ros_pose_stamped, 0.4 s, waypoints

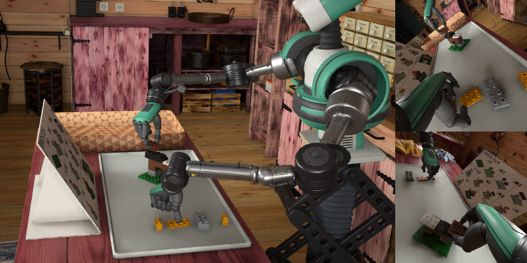R 571 -113 121, -14 13 -98, 63 77 1, 15, tips 17 26 124, 15 66 125, 6 45 62, -10 43 56, -22 42 50. L 507 231 32, -8 -3 -100, -32 95 -1, 27, tips 17 -18 106, 16 -76 108, 6 -43 74, -10 -40 66, -21 -39 60. Base. Camera 556 1507 711, -8 -95 -32, -100 7 4
right_pose: {position: {x: 0.5713, y: -0.1129, z: 0.1213}, orientation: {x: -0.335, y: -0.937, z: -0.035, w: 0.089}}
right_gripper: {position: 0.0148}
right_thumb: {thumb_x: 0.0168, thumb_y: 0.0256, thumb_z: 0.1241}
right_index: {index_x: 0.0154, index_y: 0.0656, index_z: 0.1252}
right_middle: {middle_x: 0.0064, middle_y: 0.0451, middle_z: 0.0623}
right_ring: {ring_x: -0.0101, ring_y: 0.0433, ring_z: 0.0556}
right_little: {little_x: -0.0220, little_y: 0.0420, little_z: 0.0504}
left_pose: {position: {x: 0.5074, y: 0.2307, z: 0.0319}, orientation: {x: 0.164, y: -0.986, z: 0.010, w: 0.041}}
left_gripper: {position: 0.0267}
left_thumb: {thumb_x: 0.0166, thumb_y: -0.0179, thumb_z: 0.1062}
left_index: {index_x: 0.0161, index_y: -0.0757, index_z: 0.1080}
left_middle: {middle_x: 0.0063, middle_y: -0.0434, middle_z: 0.0744}
left_ring: {ring_x: -0.0099, ring_y: -0.0400, ring_z: 0.0658}
left_little: {little_x: -0.0212, little_y: -0.0392, little_z: 0.0598}
base: {forward: 0.0000, left: 0.0000, turn_left: 0.000}

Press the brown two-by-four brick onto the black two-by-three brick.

right_pose: {position: {x: 0.5689, y: -0.1130, z: 0.1107}, orientation: {x: -0.315, y: -0.946, z: -0.028, w: 0.077}}
right_gripper: {position: 0.0000}
right_thumb: {thumb_x: 0.0183, thumb_y: 0.0555, thumb_z: 0.1132}
right_index: {index_x: 0.0200, index_y: 0.0360, index_z: 0.1129}
right_middle: {middle_x: 0.0064, middle_y: 0.0452, middle_z: 0.0623}
right_ring: {ring_x: -0.0102, ring_y: 0.0436, ring_z: 0.0555}
right_little: {little_x: -0.0213, little_y: 0.0411, little_z: 0.0511}
left_pose: {position: {x: 0.4943, y: 0.2292, z: 0.0099}, orientation: {x: 0.168, y: -0.985, z: 0.007, w: 0.043}}
left_gripper: {position: 0.0268}
left_thumb: {thumb_x: 0.0166, thumb_y: -0.0177, thumb_z: 0.1062}
left_index: {index_x: 0.0163, index_y: -0.0750, index_z: 0.1080}
left_middle: {middle_x: 0.0063, middle_y: -0.0435, middle_z: 0.0739}
left_ring: {ring_x: -0.0100, ring_y: -0.0400, ring_z: 0.0658}
left_little: {little_x: -0.0209, little_y: -0.0392, little_z: 0.0599}
base: {forward: 0.0001, left: 0.0000, turn_left: 0.000}
